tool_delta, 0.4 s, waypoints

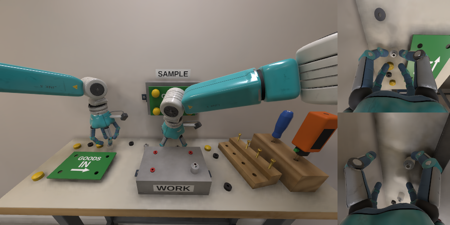R 18 311 386, 1 93 38, -71 27 -65, 96, tips 0 -55 123, 54 0 123, 0 55 124, -54 0 123. L -253 299 376, 0 100 0, 70 0 -72, 34, tips 0 24 123, 24 0 123, 0 -24 123, -24 0 123. Base. Head 0 25. Camera 348, 0 42 91, 100 0 0

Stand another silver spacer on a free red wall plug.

R502510512491509500476t500514500i489500500m500489500r511500500 L500500500499501499501t500500500i500500500m500500500r500500500 B500500501 E500500
